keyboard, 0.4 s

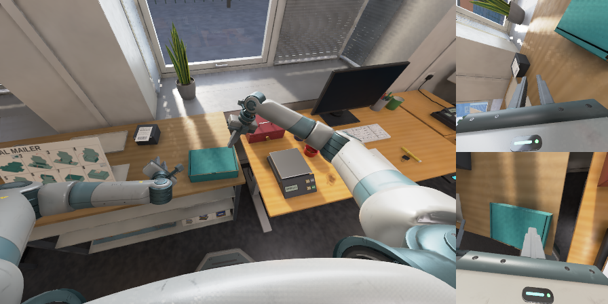R 12 616 524, -37 93 -5, 92 37 13, 0. L -320 625 427, -38 48 79, 59 78 -20, 25. Base. Head -9 52. Camera 756, 0 79 61, 100 0 0

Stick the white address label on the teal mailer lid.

L> a52 f16 w46 i3 e6 j14
